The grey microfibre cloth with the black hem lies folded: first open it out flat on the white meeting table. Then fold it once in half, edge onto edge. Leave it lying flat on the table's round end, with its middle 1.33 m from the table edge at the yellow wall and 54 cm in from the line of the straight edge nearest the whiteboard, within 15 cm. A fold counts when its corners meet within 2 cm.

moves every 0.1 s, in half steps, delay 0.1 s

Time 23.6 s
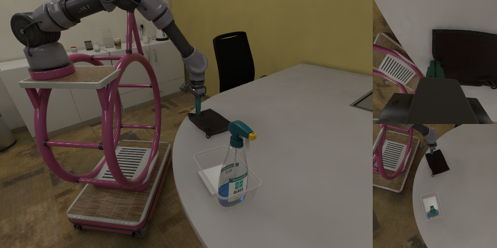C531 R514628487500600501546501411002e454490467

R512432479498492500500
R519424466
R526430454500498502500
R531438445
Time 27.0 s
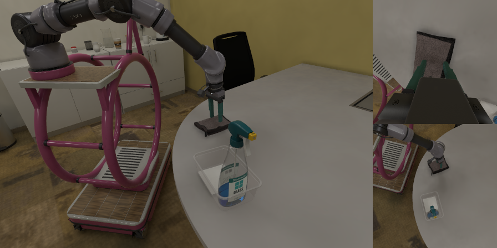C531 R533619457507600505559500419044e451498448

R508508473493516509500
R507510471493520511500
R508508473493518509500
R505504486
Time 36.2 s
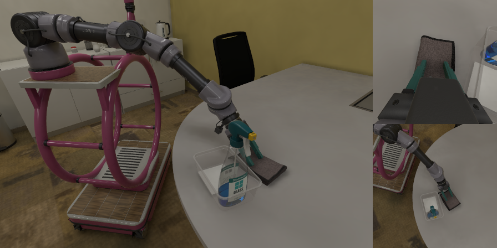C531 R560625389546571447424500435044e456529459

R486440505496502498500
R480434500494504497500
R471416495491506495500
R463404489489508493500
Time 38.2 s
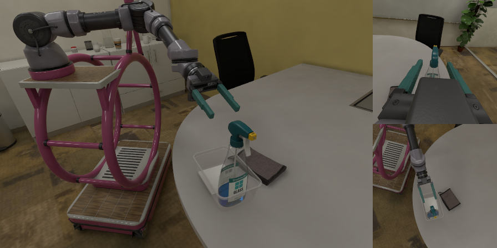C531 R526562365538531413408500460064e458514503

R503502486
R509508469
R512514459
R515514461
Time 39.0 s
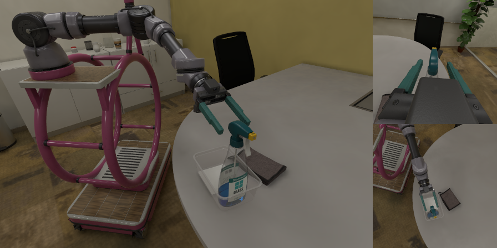C531 R530567353538531413408500460064e459518490

R505502488
hold
R498496500
R498496500500500498460
R498496500500500498460
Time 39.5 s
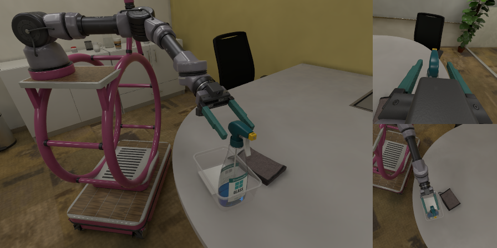C531 R531568350538531413408500460064e459519486

R498498502500500500460
hold
hold
R496496502500500500466
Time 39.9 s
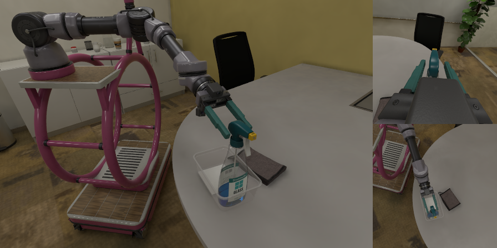C531 R531568350538531413408500460034e459520486

hold
hold
hold
R498496500
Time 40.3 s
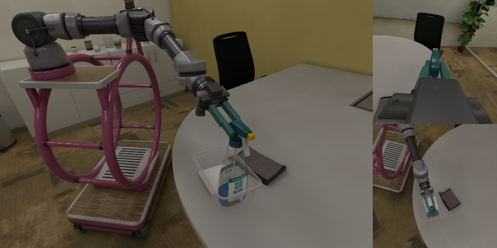C531 R531568350538531413408500460024e459519486

hold
hold
hold
hold
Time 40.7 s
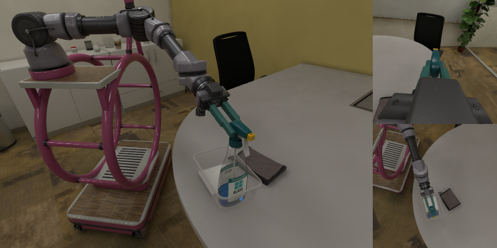C531 R531568350538531413408500460021e459519486

hold
hold
hold
hold
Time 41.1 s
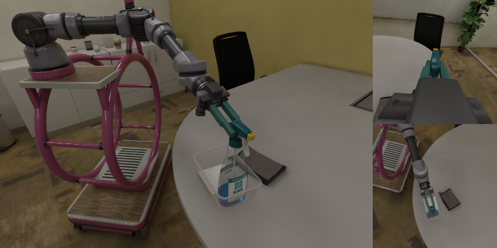C531 R531568350538531413408500460021e459519486

R498496502
hold
hold
R498472502
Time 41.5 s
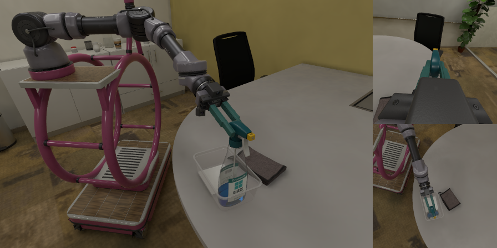C531 R531568350538531413408500460021e459519486

R498446502
R498422504
R498416504
R501414506500500498500
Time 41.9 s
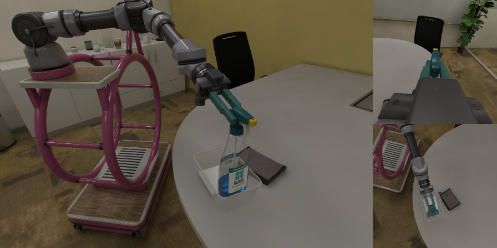C531 R531557351538531413408500460021e459511486

R501420514500498498500
R508446545500494498500
R517474577500488500500
R523490596500486500500
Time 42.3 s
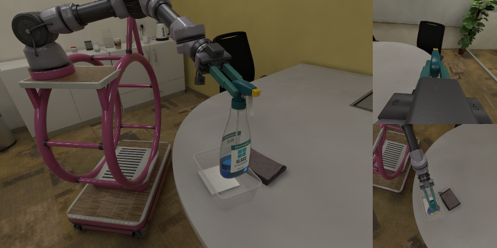C531 R533544357541531414410501457021e457498489

R521494599500486500500
R521496603500486498500
R521496601500486498500e485508580
R523496602498486500500
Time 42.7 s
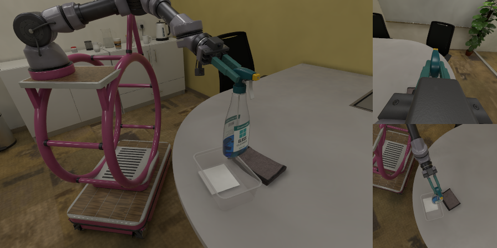C531 R538543377550531419415501448021e455496505

R521496603498486500500
R521496603500486500500
R521500597500486500500
R517514579500488500500
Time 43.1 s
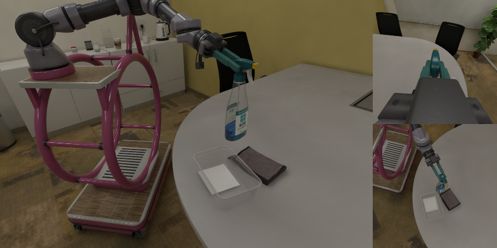C531 R542543396557531424420501440021e451497520

R511536555500492500500
R504558528500496500500
R501574510
R498572502
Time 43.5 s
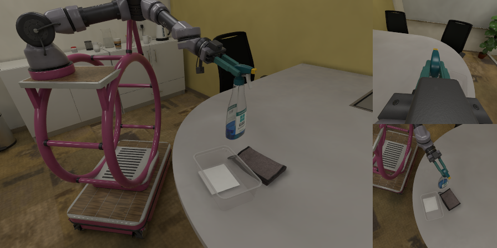C531 R545553408562531428424501435021e450503528

R496560500e503572506
R498546502e500558504
R498536500e500542500
R498518500e500520500
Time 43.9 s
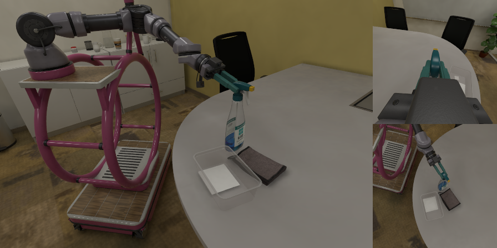C531 R545566408562531428424500435021e450518529

Re500506500
R498496502
hold
R500496498
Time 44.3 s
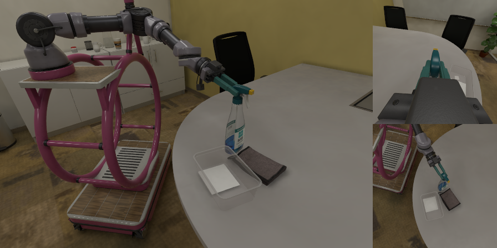C531 R545567408562531428424501435021e450520529

R509496485
R520498472
R527498463
R528498459
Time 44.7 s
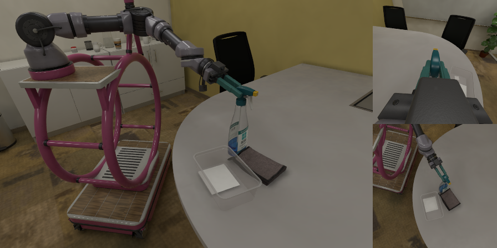C531 R548568404562531428424500435021e452520525

R528496457
R528496459
R528496459
R528496459
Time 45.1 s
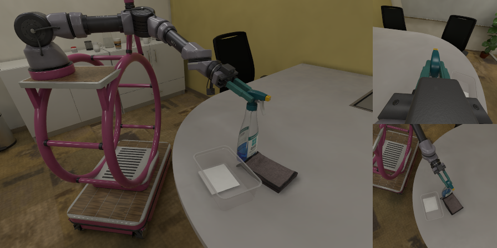C531 R555568395562531428424500435021e456520514

R528496459
R529496461498498498500
R527496463
R521496468
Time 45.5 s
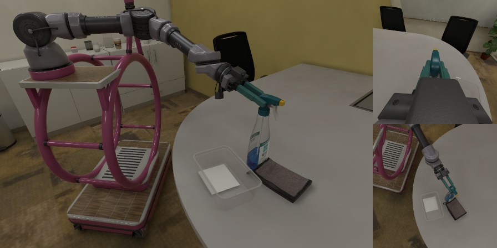C531 R561568386562530428424500435021e458520502

R512496481500500500500
hold
hold
hold
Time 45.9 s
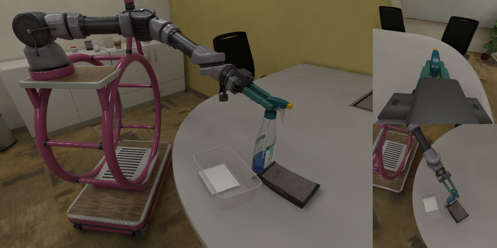C531 R564568382562531428424500435021e459521495

hold
R511496489500496500500
R524494476500490500500
R529494463500488500500
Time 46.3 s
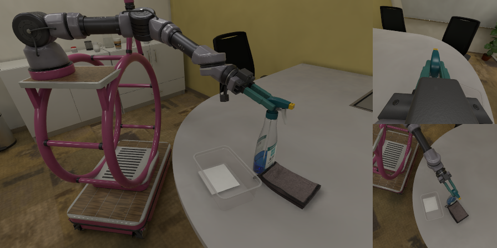C531 R564568382563531428425500434021e459520494

R529496467500486500500
R531496465498486498500
R531496467498486498500
R531498465498484498500
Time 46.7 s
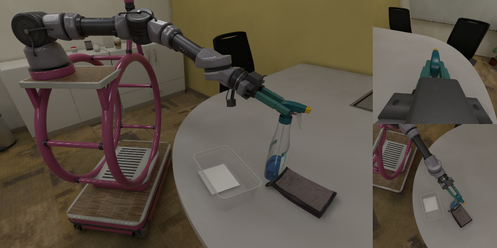C531 R572568373570530435432500427021e459521480

R531494467498484496500
R529496463498484496500
R529496465498484496500
R525500468498486498500
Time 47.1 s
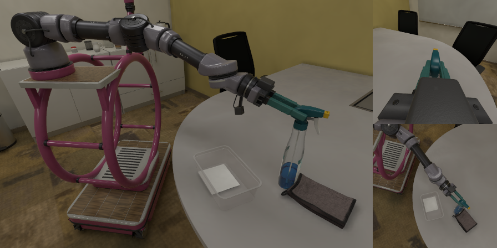C531 R578568366576528442439500421021e457525464

R524498474498488498500
R513492483
R501490492500496498500
hold
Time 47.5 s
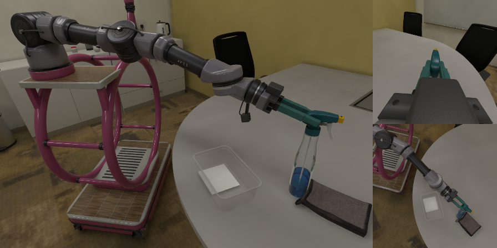C531 R583568360581527448446500416021e451529445

R498496500
hold
hold
R498496502
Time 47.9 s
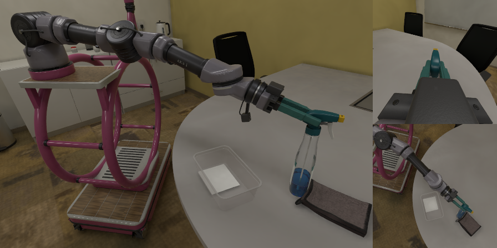C531 R583568360581527448446500416021e451529444

R496498504
R485500513500500500500
R472484521500502500500
R464458523500506500500e534458605
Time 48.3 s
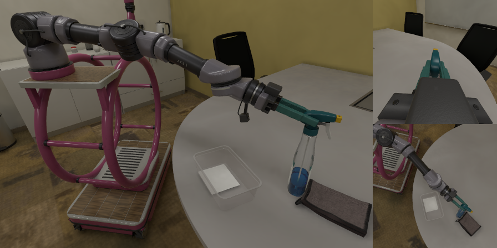C531 R582568361581527449447500415021e452529448

R464436519500510500500
R469422517500514502500
R473412512502518504500
R466414507502520504500
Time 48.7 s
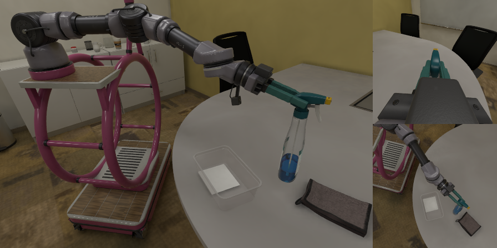C531 R574555365577528443440500420021e458517467

R456428502502522502500
R436454486502526500500
R417478473500528500500
R404492462500530500500
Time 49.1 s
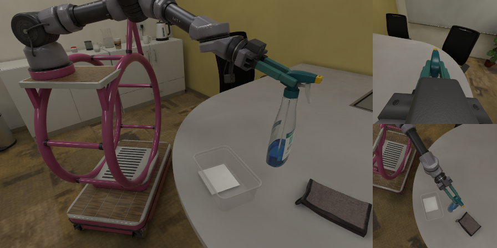C531 R564544363566531431428500431021e457499475

R404496464500530500500
R402496463500530500500
R402496463500530500500
R413504468500528500500
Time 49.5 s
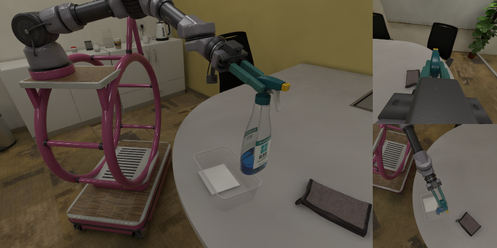C531 R546543356552531420416500445021e457497483

R427514474498524498500
R455538486498514498500
R482560496500506500500
R496570498
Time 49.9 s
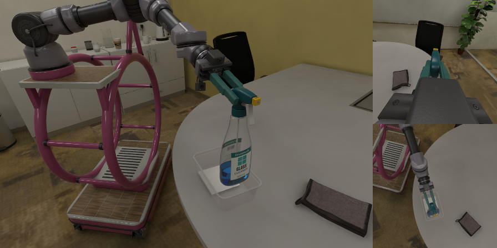C531 R531549351538530413408500460021e458501486

R498568500
R496554502
R498538502
R500526504
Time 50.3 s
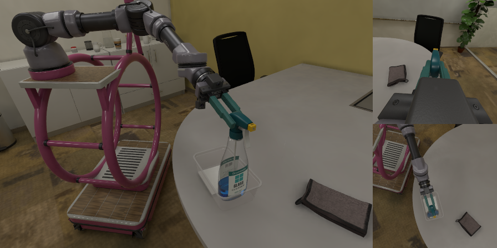C531 R531562350538531413408500460021e459514486

R498524502500500500540
R498514502500500500540
R498504500498500500540
R498496500498500500534
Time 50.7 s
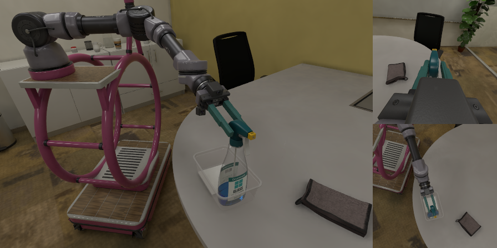C531 R531567351538531413408500460045e459519486

R498498502500500500500
hold
hold
hold
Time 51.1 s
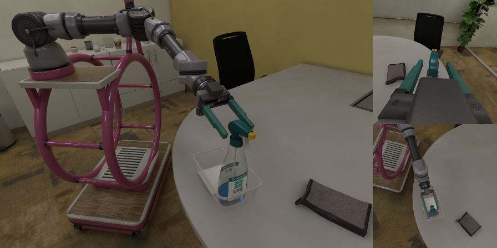C531 R531567351538531413408500460062e459519486

hold
hold
R489488517500500500506
R483480536
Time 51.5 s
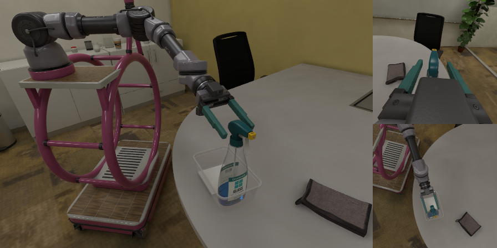C531 R531567351538531413408500460070e459519486

R475470556
R468466567
R467464575
R466466571500500500500
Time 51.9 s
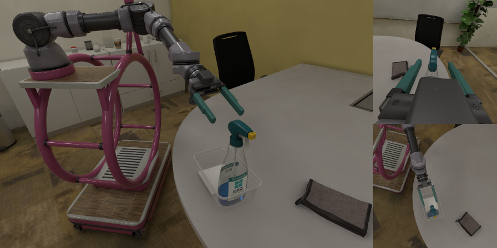C531 R526562363538531413408500460070e459515498

R473472557
R481478540
R490488521
hold
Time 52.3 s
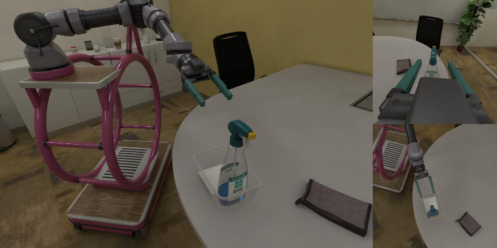C531 R521557373538531413408500460070e456509512

hold
hold
hold
hold
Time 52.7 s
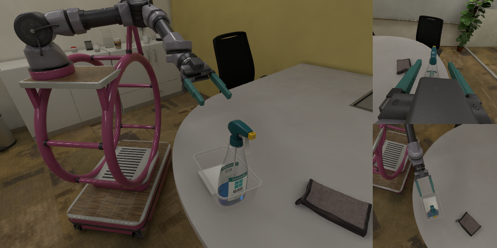C531 R521557373538531413408500460070e456509512

hold
hold
hold
hold
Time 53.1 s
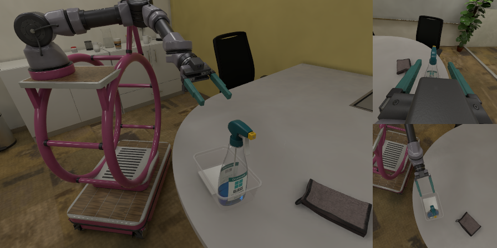C531 R521557373538531413408500460070e456509512

done
